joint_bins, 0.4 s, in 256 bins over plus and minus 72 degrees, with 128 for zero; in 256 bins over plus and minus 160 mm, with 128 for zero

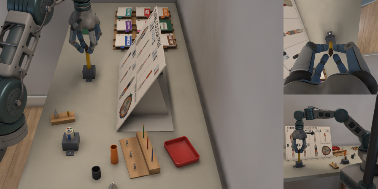R joints 26 -87 46 56 1 78 -57, 455 363 135, 0 0 -100, -45 89 0, 27, tips 0 -23 158, 22 0 157, 0 23 157, -23 0 157. Torso joints 549. Camera 433 -806 798, 16 77 -61, 98 -20 1

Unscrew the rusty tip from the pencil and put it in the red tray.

127 129 127 131 126 126 212 43 128 128 128 128 128 128 128 128 128 128 128 128 128
